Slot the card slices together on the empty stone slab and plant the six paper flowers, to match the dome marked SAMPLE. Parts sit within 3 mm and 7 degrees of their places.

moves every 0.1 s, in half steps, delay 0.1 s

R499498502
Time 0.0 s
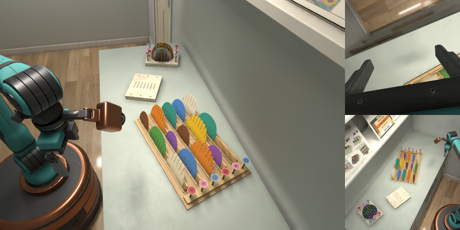C546 R432628337500600500491500600110

B501497500
B504489500
B508477500
B511465500
B515455500
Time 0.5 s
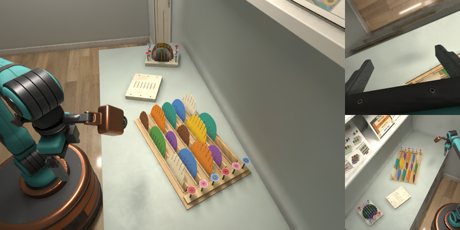C546 R434628332500600500491500600110

B518447500
B520440500
B521435499
R496496499 B522432499
B523432499
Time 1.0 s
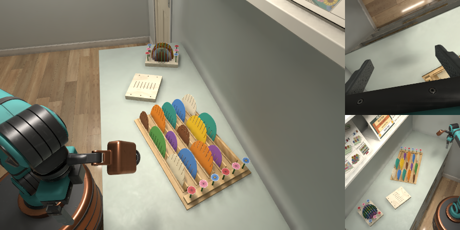C546 R446628304500600500491500600110

B522434500
B521438500
B518444500
B516452500
B512463500
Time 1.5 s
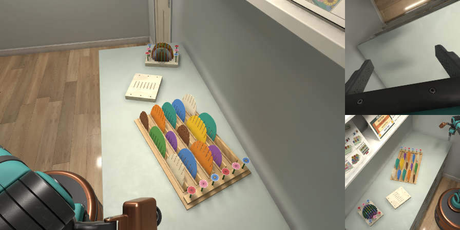C546 R459628274500600500491500600110

B509474500
B505486500
hold
hold
hold
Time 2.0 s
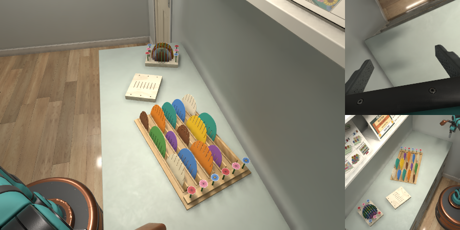C546 R463628265500600500491500600110

hold
hold
hold
R497498505500500500460
R498500517500496500460
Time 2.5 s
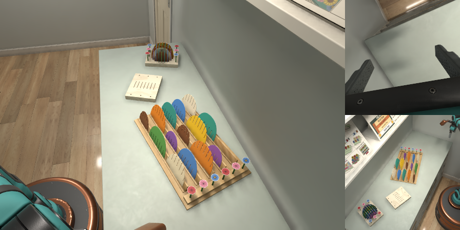C546 R463628265500600500491500600110

R501504535502490499500
R504510569502480499500
R507516599504472501500
R508520626504464501500
R509524638504458501500
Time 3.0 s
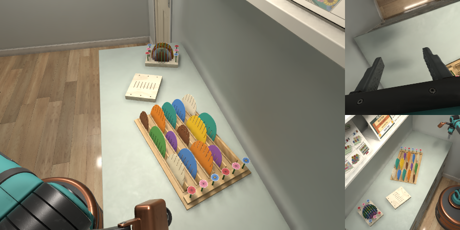C546 R464630276499600501481499598070

R509524644506454500460
R509524646507452502460
R509524646507452502460
R511524646507452502479
R511526644507450502500
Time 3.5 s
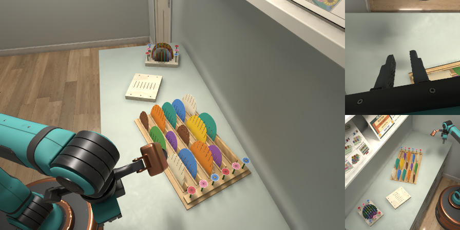C546 R466635305497600504451495587024

R508524643507450504500
R507524639507450504500
R507524639507450504500
R509522636507450504500
R509524636505450505500
